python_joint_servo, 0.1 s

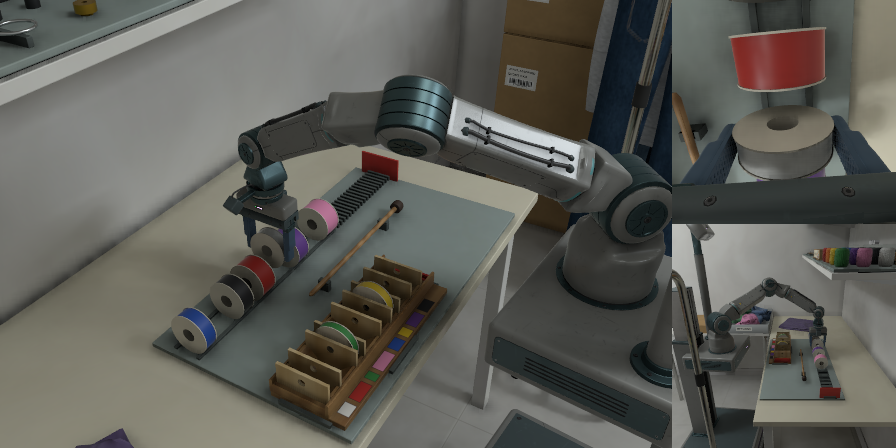R joints -47 61 -46 79 47 59 76, 633 220 88, 1 0 -100, 99 10 1, 79. Torso joints 511. Base. Camera -146 1001 897, 51 -65 -57, -79 -61 -2
arm.servo_j([-0.822, 1.061, -0.803, 1.378, 0.817, 1.037, 1.335])
arm.gripper.move(0.079)
torso.move(0.511)
base.move(0.000, 0.000, 0.000)

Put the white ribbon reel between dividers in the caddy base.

arm.servo_j([-0.878, 0.976, -0.844, 1.429, 0.778, 1.080, 1.358])
arm.gripper.move(0.070)
